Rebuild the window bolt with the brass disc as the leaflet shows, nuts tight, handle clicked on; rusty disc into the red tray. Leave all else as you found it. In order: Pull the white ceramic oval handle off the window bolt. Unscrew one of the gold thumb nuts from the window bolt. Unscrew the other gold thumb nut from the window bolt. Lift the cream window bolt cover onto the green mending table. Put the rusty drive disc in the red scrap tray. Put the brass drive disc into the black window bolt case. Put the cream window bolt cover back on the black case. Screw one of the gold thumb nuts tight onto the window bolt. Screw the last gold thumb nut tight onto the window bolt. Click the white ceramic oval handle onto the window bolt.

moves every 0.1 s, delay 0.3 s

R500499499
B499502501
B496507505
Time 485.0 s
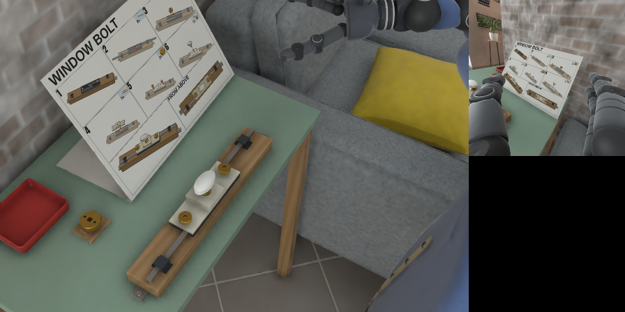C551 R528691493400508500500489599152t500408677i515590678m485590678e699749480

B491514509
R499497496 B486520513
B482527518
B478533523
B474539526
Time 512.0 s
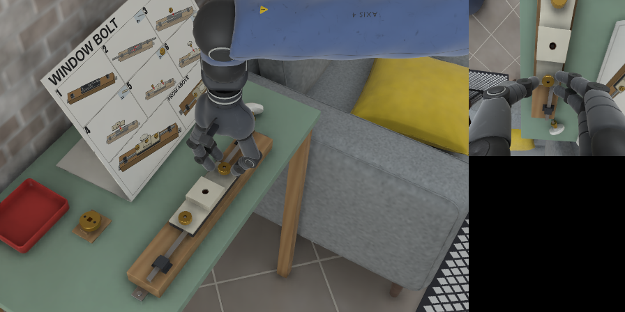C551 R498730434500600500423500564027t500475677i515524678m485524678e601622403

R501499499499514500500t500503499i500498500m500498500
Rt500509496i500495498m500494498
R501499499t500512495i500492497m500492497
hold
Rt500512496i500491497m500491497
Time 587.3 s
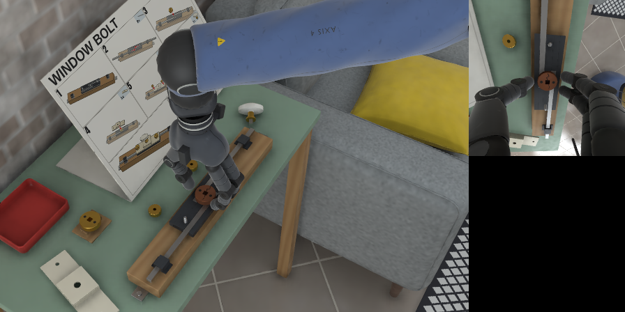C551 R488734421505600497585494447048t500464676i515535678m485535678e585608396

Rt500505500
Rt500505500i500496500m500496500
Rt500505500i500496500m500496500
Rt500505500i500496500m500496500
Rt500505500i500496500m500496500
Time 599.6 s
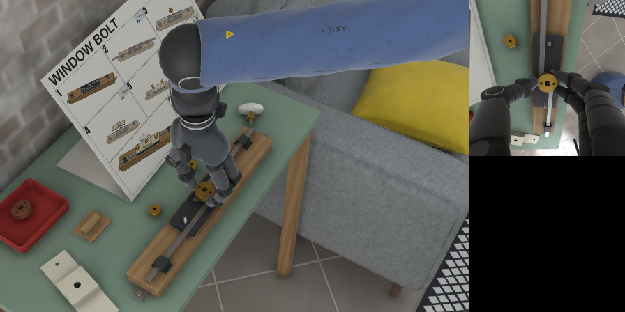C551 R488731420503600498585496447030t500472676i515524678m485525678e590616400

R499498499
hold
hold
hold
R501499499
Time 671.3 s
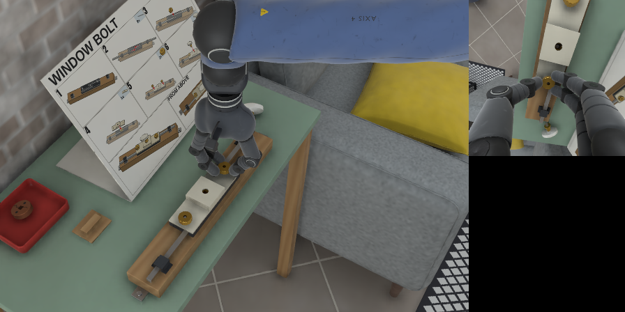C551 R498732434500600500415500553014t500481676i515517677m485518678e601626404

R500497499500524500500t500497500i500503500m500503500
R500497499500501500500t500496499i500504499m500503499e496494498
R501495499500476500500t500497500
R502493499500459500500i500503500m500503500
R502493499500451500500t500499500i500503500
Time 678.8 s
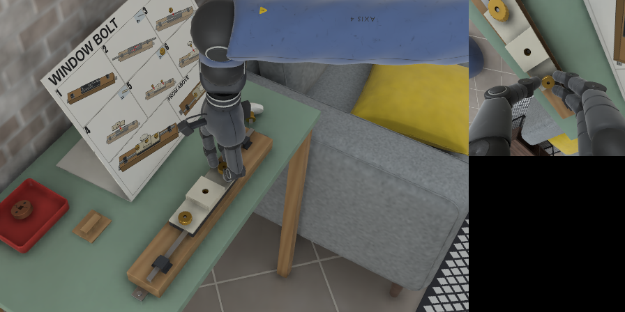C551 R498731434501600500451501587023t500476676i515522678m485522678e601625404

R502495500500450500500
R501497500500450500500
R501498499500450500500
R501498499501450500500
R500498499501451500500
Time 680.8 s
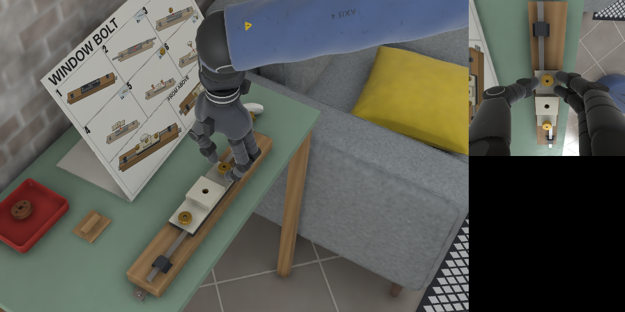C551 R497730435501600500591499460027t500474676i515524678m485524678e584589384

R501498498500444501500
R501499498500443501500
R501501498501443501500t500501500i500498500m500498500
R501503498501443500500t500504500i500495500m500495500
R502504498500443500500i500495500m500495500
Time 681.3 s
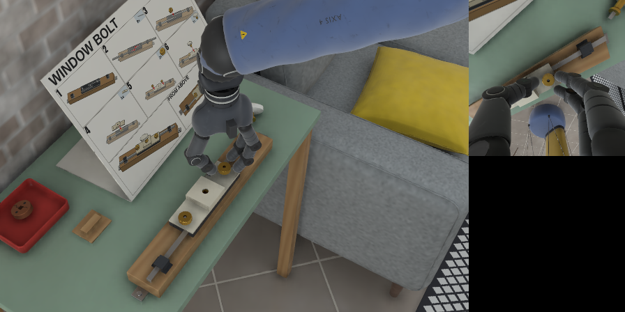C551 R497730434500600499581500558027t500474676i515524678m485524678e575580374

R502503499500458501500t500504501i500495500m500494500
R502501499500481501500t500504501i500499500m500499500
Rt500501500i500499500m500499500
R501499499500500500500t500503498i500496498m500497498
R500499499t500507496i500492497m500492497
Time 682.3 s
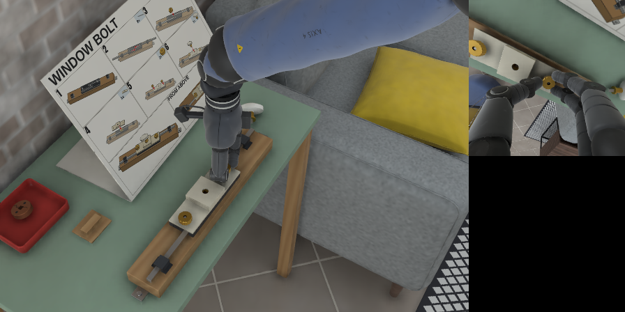C551 R498732434500600500515500599014t500481676i515518678m485518677e564575367

R500497499500558500500m500492497
R500497499500558500500
R500498500500557500500i500492497
R501498499500556500500
R501497499500556500500
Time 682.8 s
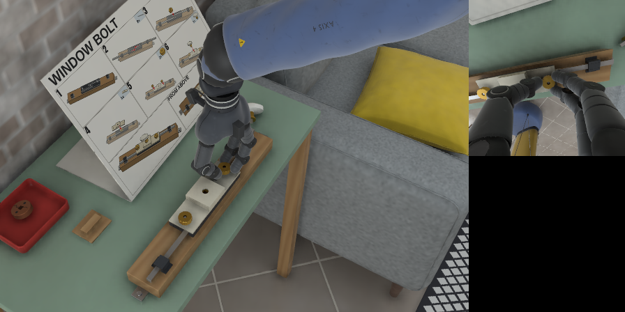C551 R497732434500600500586500552014t500481676i515518678m485517678e575581376

R501497499500556500500
R501497499499555500500
R502497499499555500500
R502497499500555499500
R502497498500554499500t500510496i500494498m500495498
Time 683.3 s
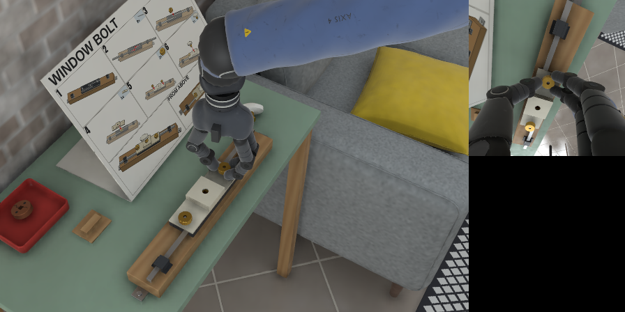C551 R497732435499600500589500454014t500480676i515517678m485516677e586592386

R502497498500553500500
R502497498499553500500
R502497498499553500500
R502497498499552499500
R502497497500551499500
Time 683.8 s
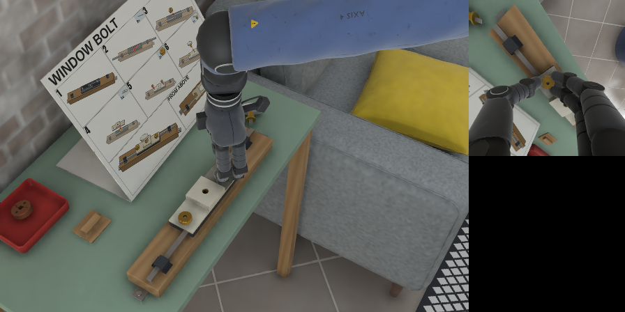C551 R498732435499600500510500400014t500479676i515516677m485516677e594603394

R501497497500551499500
R501497497500551500500
R501497497499551500500
R501496497499551500500
R501497497500551500500
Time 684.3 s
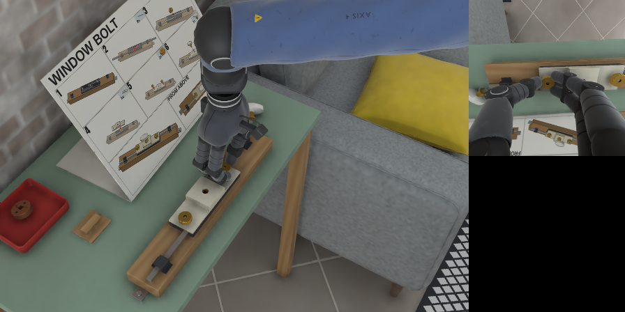C551 R498732435500600501425500434014t500480676i515516677m485517677e598613399

R500497497500550500500
R500497498500551500500
R500497498499551500500
R500497498500551500500
R500497498500550500500t500506498i500496499m500495499
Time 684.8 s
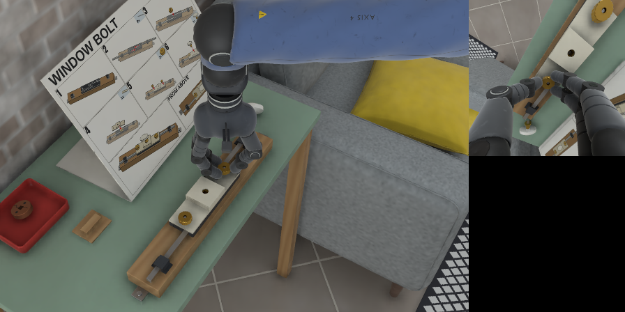C551 R498732434500600500402500521014t500480676i515516677m485518677e600621403

R500496498500549500500t500501500i500499500m500499500
R500497499500548500500t500499500i500501500m500501500
R500497499500532500500t500498500i500502500m500502500
R501497499500508500500t500496499i500504499m500503499e497498499
R501495499500482501500t500496500m500503500
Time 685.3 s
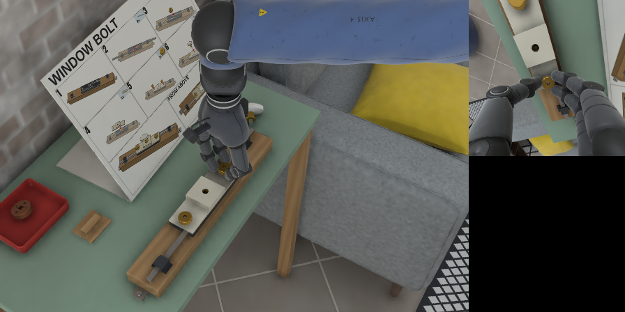C551 R498732434501600500457500590016t500479676i515517678m485519678e601626404

R501493499500463501500t500498500i500503500m500503500
R502493499500453500500t500499500i500504500
R501494499501450500500t500499500
R501495499501450500500i500502500m500501500
R502496499500450500500m500501500
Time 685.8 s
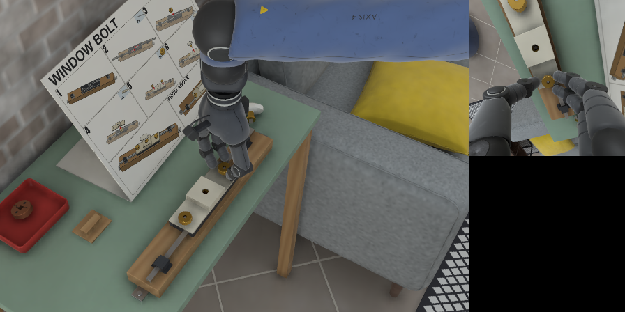C551 R498730434500600500428500570024t500475676i515522677m485523678e601622403

R501497500500450500500
R501498500501450500500
R501498499501450500500
R500498499500450500500
R500498500500449500500
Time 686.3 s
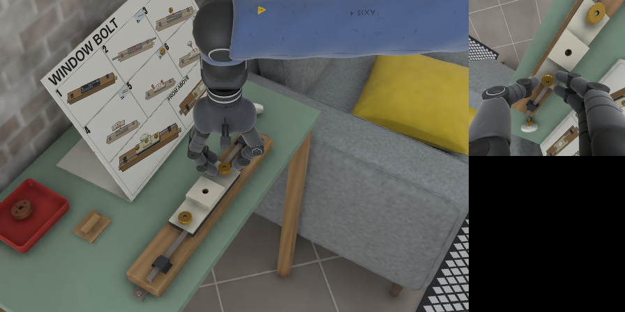C551 R498730434500600500401500485027t500475676i515524677m485524678e599614400

R500498500500449500500
R501498499500448501500
R501498499501448501500
R500498499501448501500e487481488
R499497499500448500500
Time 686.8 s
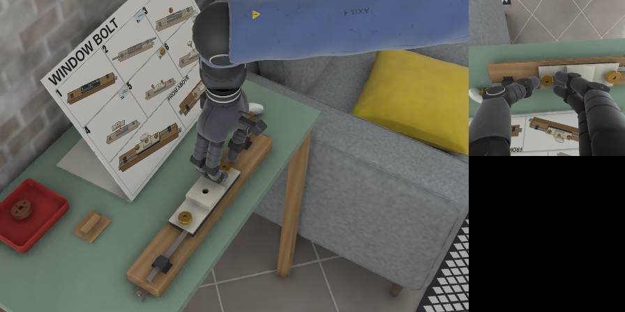C551 R498729435500600500454500411027t500475676i515524677m485524678e595605395

R500497499500448500500
R500498499501447501500
R501499499501446501500
R501498498500445500500
R500498498500446500500
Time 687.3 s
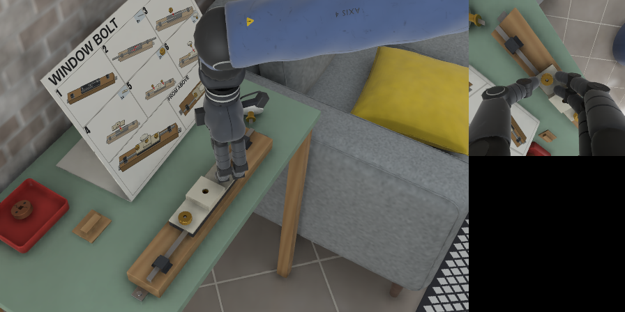C551 R497729435500600500547500412027t500475676i515524677m485524678e589594388

R499498498500446501500
R500498498500446501500
R501498498500445501500
R501498498500444501500
R501499499501444501500
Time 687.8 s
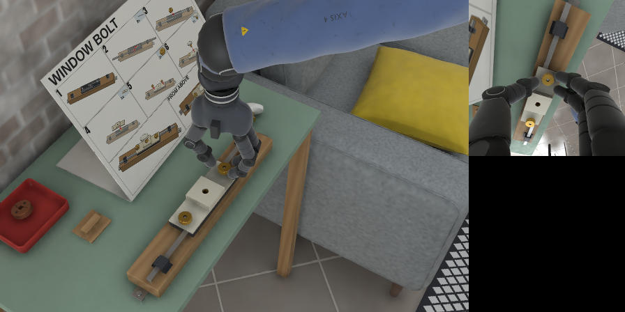C551 R497730435501600500600499493027t500475676i515524677m485524678e579584379

R501500498501443501500
R502502498500443500500t500504500i500497500m500495500
R502504498500443500500
R502504499500452501500i500496501m500495500
R501501499500474501500t500504501i500497501m500495500
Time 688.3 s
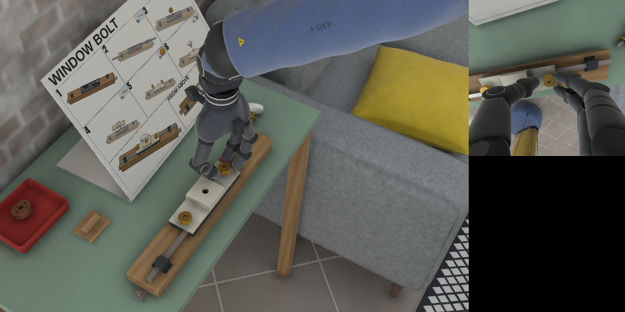C551 R497730434501600500556500583025t500475676i515523677m485523678e567576368

R501499499500492501500i500496500m500501500
Rt500500499i500499500m500499500
Rt500503498i500496498m500495498
Rt500506497i500494498m500492498
Ri500494498m500493498
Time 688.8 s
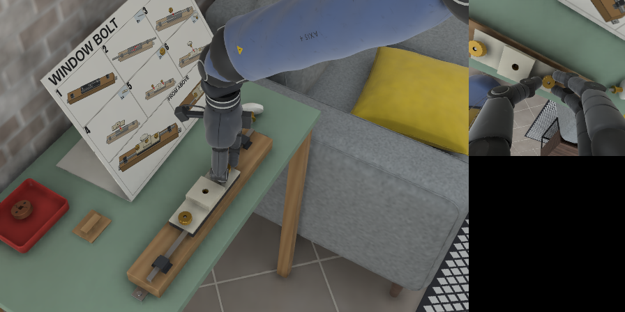C551 R498732434500600500515500599017t500480677i515520678m485520678e562575364

R500498498500508500500t500508497i500493498m500493498
R500498498500529500500t500509497m500492497
R500498499500547500500i500492498m500491497
R500498499500555500500i500492497
R500498499499556500500
R500498499499556500500
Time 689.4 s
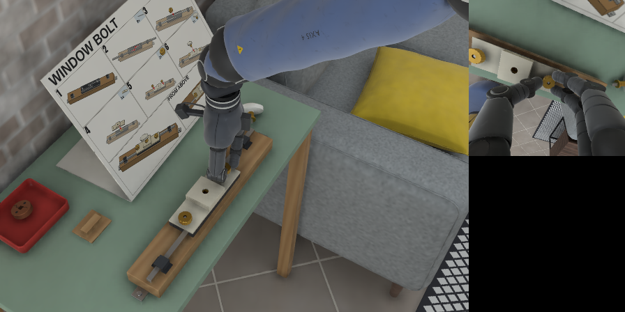C551 R497732434500600500541500591014t500481676i515519678m485518678e566576368

R500498499500556500500
R501498499500556500500
R501498499500555499500
R501498499500555499500
R501498499500555500500
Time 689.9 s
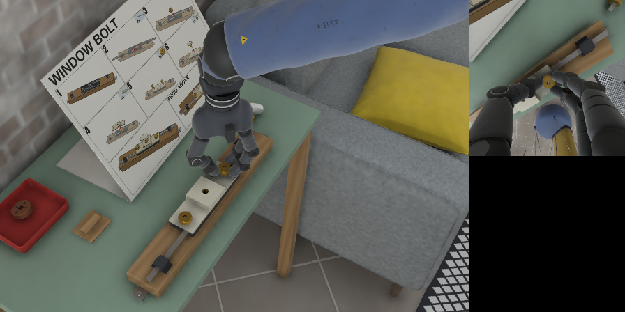C551 R497732435500600500599500512014t500481676i515518677m485517678e579584379

R502498499500556500500
R502498499499556500500
R502498498499554500500t500510496i500495498m500494498
R502498498499547499500
R502498498500527499500
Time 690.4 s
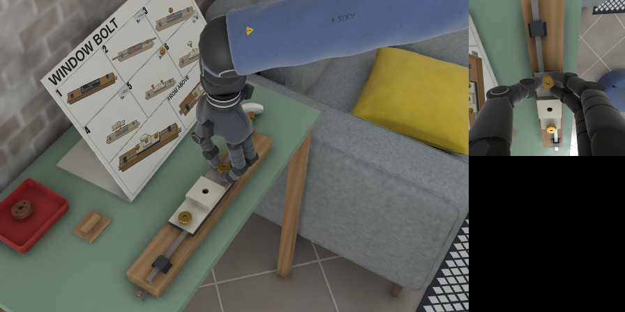C551 R497732435499600500563501422014t500480676i515517677m485516677e589595389

R501498498
hold
hold
R502498498500513500500t500513495i500493498m500492497
R502498498499527500500t500521491i500487495m500486494
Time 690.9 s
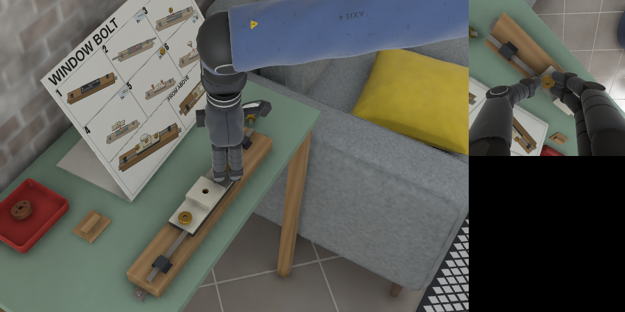C551 R498732435500600500514500401014t500480676i515517677m485516678e592600392

R502498498499533500500t500523489i500485494m500484493
R502498498500533500500t500524489i500485494m500483493
R502498497500533500500
R502498497500533499500
R501498497499533499500
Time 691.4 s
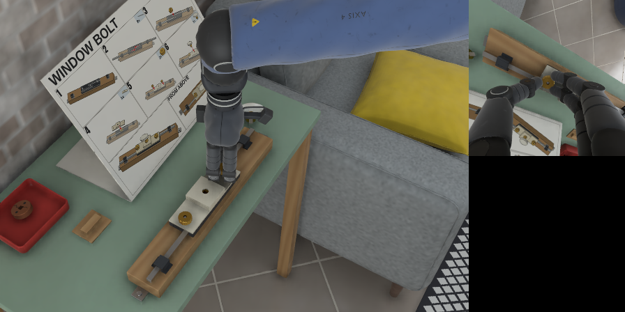C551 R498732435499600500477500403013t500481676i515516677m485516677e595605395

R501498497499533500500
R501498497500533500500
R501498497500533500500
R501498497500533500500
R501498497500533500500
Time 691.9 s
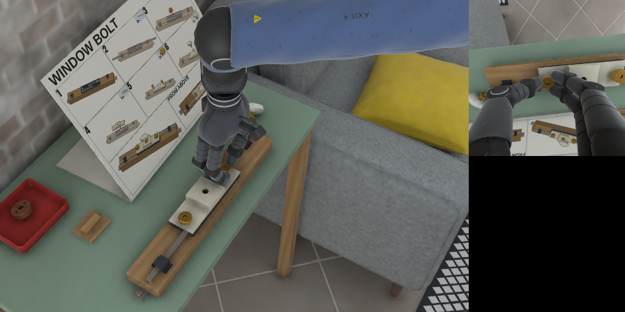C551 R498732435500600500425500433012t500481676i515516677m485516677e598612399

R501498496499533500500e498508503
R501498498500492500500i500482494m500487495e496501500
Ri500479493m500490496
hold
Rt500521490i500477490
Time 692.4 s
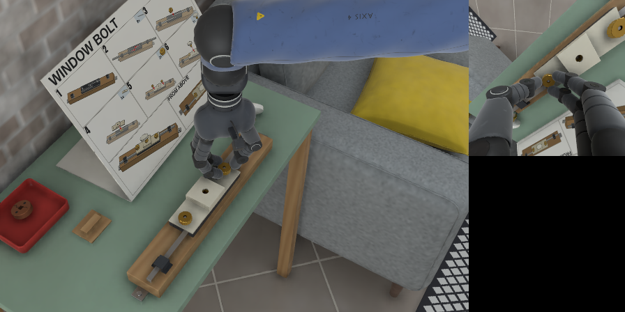C551 R498732436500600501402500480011t500480676i515520678m485507674e598614400

hold
R501498499500500500500
hold
hold
hold
R501498499500500500500
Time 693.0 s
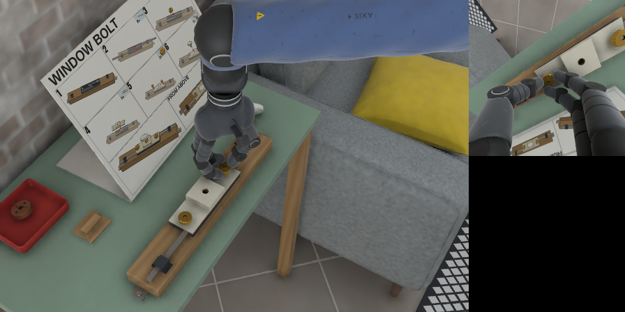C551 R498732436500600502407500463007t500483675i515521679m485504673e598614400

hold
hold
Rt500519492i500474490m500499500
Rt500517493i500474490m500499500
Rt500516493i500475490
Rt500508497i500488496m500499500
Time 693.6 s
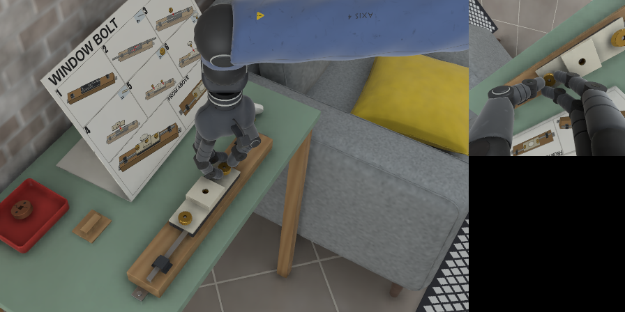C551 R498732436500600502407501463003t500485674i515522679m485500672e598614400

Rt500499500i500500499m500500499
Rt500498500i500501500m500502500
Rt500498499i500502499m500504500
Rt500497500i500503500m500505501
Rt500494500i500504499m500515503
Rt500491502i500502500m500521506
Rt500494501i500499499m500524506
Rt500498501m500516504
Rt500500501i500498500m500504502
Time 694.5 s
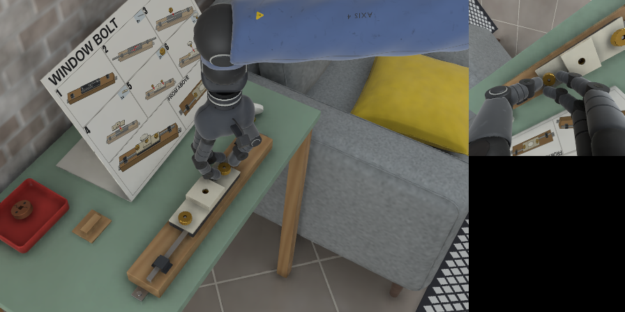C551 R498732436500600502407501463017t500478675i515527678m485510673e598614400

Rm500498500
Ri500499500
hold
Rm500499500
hold
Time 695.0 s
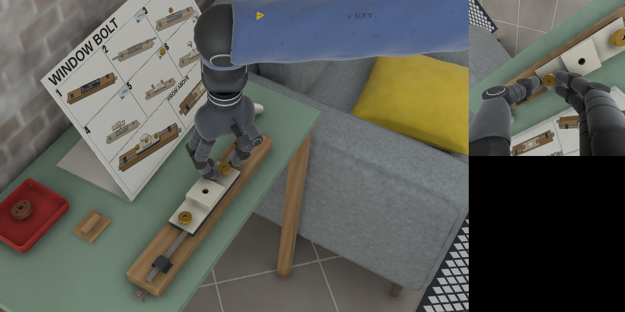C551 R498732436500600502407501463028t500474677i515525678m485526678e598614400

R501499496499500500500
R501501492498500500500t500501500i500499500
R501501492498500500500t500505500i500495500m500495500
R501500495
Rt500505500i500497501m500495500
Rt500501499i500496500m500496500
Rt500503499i500500499m500499500
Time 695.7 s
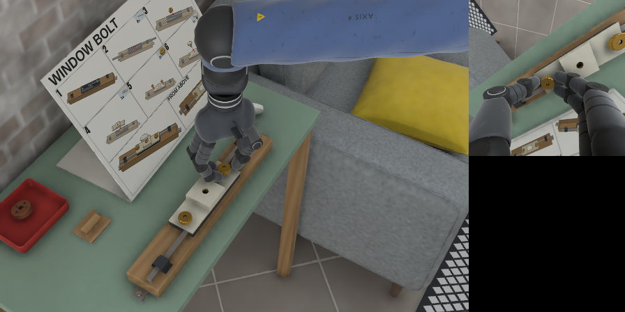C551 R498732434500600499407500463023t500476677i515520677m485522678e599615400

Rt500508497i500498499m500497499
Rt500513496i500495498m500494498
Rt500515495i500493498m500492497
hold
hold
R500499498499511500500t500516494i500495498m500490497
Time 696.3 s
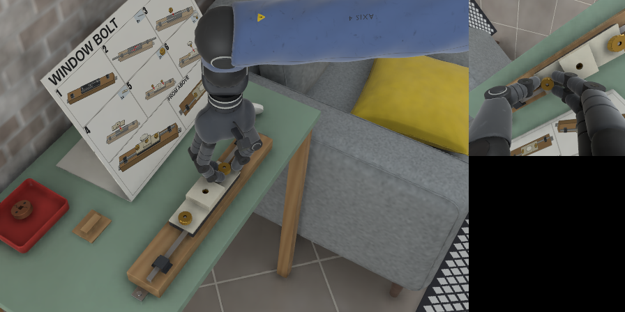C551 R498732434500600500407500462018t500476677i515515676m485520678e599615400

R500499498499522501500t500524489i500489495m500484494
R501499496499527501500t500527488i500487495m500483494e499502501
R501498498500495500500i500485494m500485494e496501500
hold
R501498496
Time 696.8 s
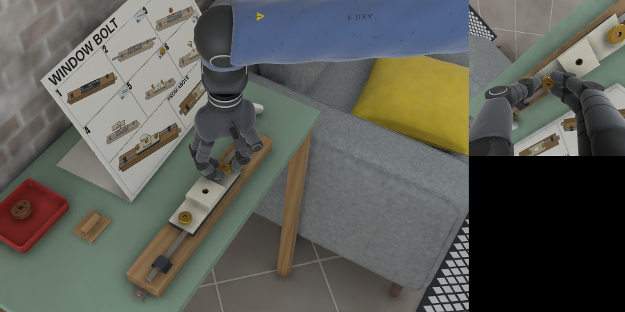C551 R498732435500600500402500480018t500476677i515517677m485516676e599615400

hold
hold
Rt500517493i500487496m500492497
R501497495498501501500t500505498i500496499m500498499
R502494494t500499500i500501500m500501500
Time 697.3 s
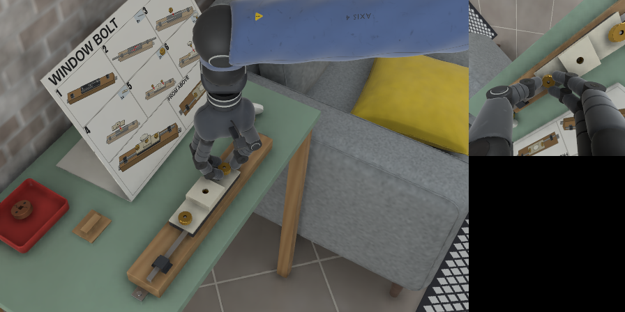C551 R498732436500600501404501470013t500480676i515519677m485513676e598615400

R502492492499503501500t500498500i500502500m500502500
R502493493500513500500t500497500i500503500m500502500e497493497
R502497496499524500500t500497500m500501499e494494497
R501499499499529500500i500502500m500501499e497504502
R501501500499528500500t500504500i500497500m500503501
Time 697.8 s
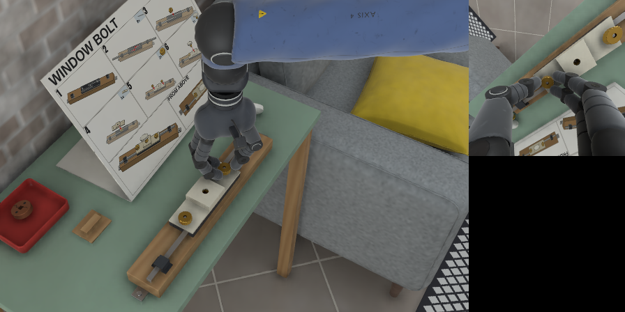C551 R498731434499600500402499478019t500477676i515521678m485517677e599614400

R501502499500517500500m500504502
R501502498500506500500t500505500i500496500m500504502
R501500498t500501500i500500501
Rt500502499i500499500m500497499
Rt500505498i500497499m500495499
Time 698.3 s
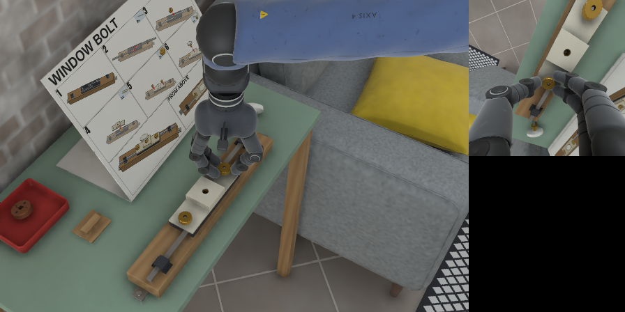C551 R498732433499600499401499514018t500480676i515519678m485523678e600616401

Rt500504499i500498499
Rt500504499i500498499m500495499
Ri500498500
Rt500504498i500498499m500494498
R500498501501499500500t500505498
R500498503502498499500i500498499
R500498502t500506498m500494499
Rt500507498i500497500m500494499
Rt500509497i500497499m500493498
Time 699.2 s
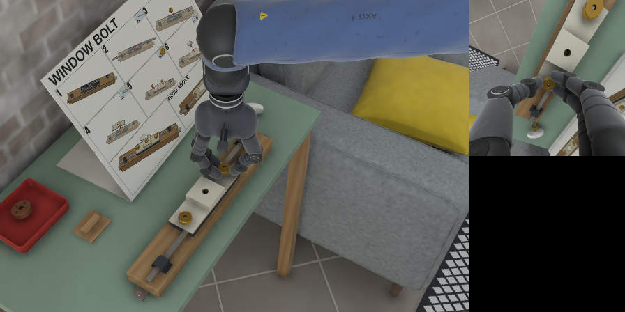C551 R498732434500600499401500513015t500481676i515515676m485522678e599615400

Rt500510497i500496499
R500499501500502500500t500514495i500493498m500490497
R500499501500510500500t500521490i500487495m500484494
R500499500500519501500t500523489i500486494m500482493e497501500
R500499500501524501500t500524489i500486494m500481493e496495497
R500498501501525500500
